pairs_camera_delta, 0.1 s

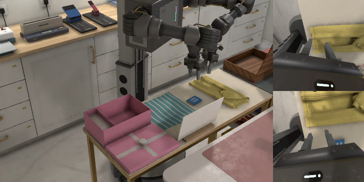R 341 -86 1937, 13 78 61, 71 35 -61, 42. L 432 -129 2025, -10 88 46, 36 47 -81, 42. Base. Camera 1053, -1 -84 -54

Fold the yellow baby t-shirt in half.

R: position x=+5 y=+0 z=+26 rotation rx=+0.5 ry=+3.4 rz=+2.4 | L: position x=+2 y=+4 z=+9 rotation rx=+0.4 ry=-6.9 rz=-3.1 | base forward=+0 left=+0 turn_left=+0.0
